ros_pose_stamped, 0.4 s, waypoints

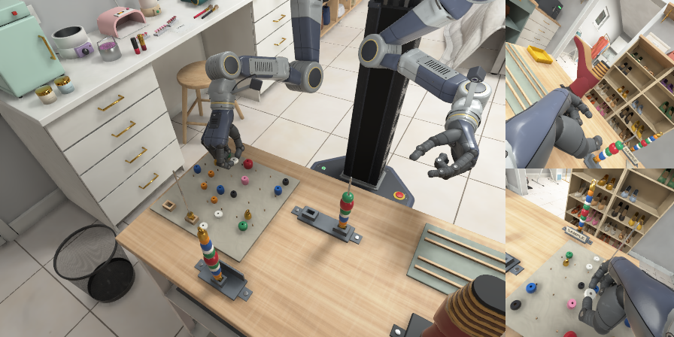R 560 -171 86, -2 28 -96, 100 8 0, 7, tips 18 30 107, 18 61 108, 6 44 65, -10 41 58, -22 41 52. L 445 235 172, 78 -60 -18, -61 -79 0, 21, tips 15 -21 125, 15 -72 125, 6 -44 74, -10 -40 66, -22 -39 60. Base. Camera 992 237 652, -55 -45 -71, -55 83 -9
right_pose: {position: {x: 0.5596, y: -0.1711, z: 0.0856}, orientation: {x: -0.672, y: -0.726, z: -0.097, w: 0.105}}
right_gripper: {position: 0.0073}
right_thumb: {thumb_x: 0.0180, thumb_y: 0.0304, thumb_z: 0.1071}
right_index: {index_x: 0.0179, index_y: 0.0611, index_z: 0.1083}
right_middle: {middle_x: 0.0064, middle_y: 0.0443, middle_z: 0.0649}
right_ring: {ring_x: -0.0102, ring_y: 0.0415, ring_z: 0.0579}
right_little: {little_x: -0.0217, little_y: 0.0409, little_z: 0.0524}
left_pose: {position: {x: 0.4454, y: 0.2346, z: 0.1719}, orientation: {x: 0.727, y: -0.245, z: 0.608, w: 0.206}}
left_gripper: {position: 0.0213}
left_thumb: {thumb_x: 0.0151, thumb_y: -0.0214, thumb_z: 0.1245}
left_index: {index_x: 0.0150, index_y: -0.0719, index_z: 0.1251}
left_middle: {middle_x: 0.0063, middle_y: -0.0436, middle_z: 0.0741}
left_ring: {ring_x: -0.0100, ring_y: -0.0403, ring_z: 0.0659}
left_little: {little_x: -0.0216, little_y: -0.0393, little_z: 0.0597}
base: {forward: 0.0000, left: 0.0000, turn_left: 0.000}

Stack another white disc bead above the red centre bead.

right_pose: {position: {x: 0.5548, y: -0.0219, z: 0.1517}, orientation: {x: -0.768, y: -0.623, z: -0.119, w: 0.093}}
right_gripper: {position: 0.0000}
right_thumb: {thumb_x: 0.0178, thumb_y: 0.0340, thumb_z: 0.1047}
right_index: {index_x: 0.0189, index_y: 0.0549, index_z: 0.1053}
right_middle: {middle_x: 0.0065, middle_y: 0.0445, middle_z: 0.0648}
right_ring: {ring_x: -0.0106, ring_y: 0.0417, ring_z: 0.0577}
right_little: {little_x: -0.0212, little_y: 0.0402, little_z: 0.0528}
left_pose: {position: {x: 0.4454, y: 0.2348, z: 0.1717}, orientation: {x: 0.727, y: -0.245, z: 0.607, w: 0.207}}
left_gripper: {position: 0.0215}
left_thumb: {thumb_x: 0.0152, thumb_y: -0.0212, thumb_z: 0.1246}
left_index: {index_x: 0.0147, index_y: -0.0721, index_z: 0.1251}
left_middle: {middle_x: 0.0062, middle_y: -0.0436, middle_z: 0.0736}
left_little: {little_x: -0.0213, little_y: -0.0393, little_z: 0.0598}
